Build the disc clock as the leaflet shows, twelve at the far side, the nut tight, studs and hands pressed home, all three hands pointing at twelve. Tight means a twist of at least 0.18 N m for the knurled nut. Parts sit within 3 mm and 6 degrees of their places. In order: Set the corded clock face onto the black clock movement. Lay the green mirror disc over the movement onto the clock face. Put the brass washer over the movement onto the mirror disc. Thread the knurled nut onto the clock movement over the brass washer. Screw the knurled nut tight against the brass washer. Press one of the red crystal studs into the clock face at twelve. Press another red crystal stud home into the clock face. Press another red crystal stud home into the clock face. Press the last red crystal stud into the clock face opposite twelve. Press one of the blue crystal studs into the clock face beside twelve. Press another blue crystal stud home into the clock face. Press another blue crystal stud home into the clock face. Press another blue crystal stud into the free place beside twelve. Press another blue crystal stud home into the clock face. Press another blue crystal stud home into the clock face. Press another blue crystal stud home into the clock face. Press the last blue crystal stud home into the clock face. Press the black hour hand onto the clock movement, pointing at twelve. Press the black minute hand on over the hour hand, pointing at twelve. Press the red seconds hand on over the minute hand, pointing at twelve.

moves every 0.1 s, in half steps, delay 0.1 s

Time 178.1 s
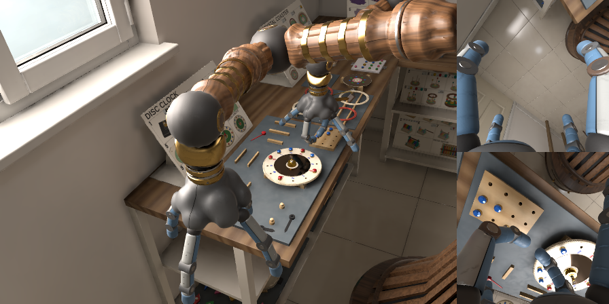C536 R552703535499600500433500426018t500481663i644500659m500519663r355500659e630613597 L477646371500600500548500588195t500610679i610500679m500390679r390500679e514592466

R545500607500508500500
R540502594502508499500
R527514560r499500499
R514524529
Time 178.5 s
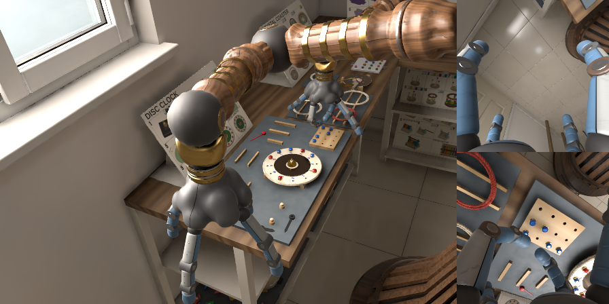C536 R561704557500600500429500430018t500481663i646500658m500519663r355500659e650607602 L477646371500600500548500588195t500610679i610500679m500390679r390500679e514592466

R503518507
Rr498500498
hold
R501498497
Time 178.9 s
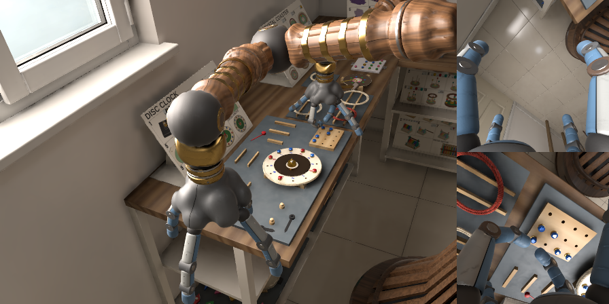C536 R562707559500600500429500429018t500481663i646500657m500519663r356500659e652607602 L477646371500600500548500588195t500610679i610500679m500390679r390500679e514592466

R501500497
R501510497
R501520497e492508497
R501518497e493506499
R501510497e495504498
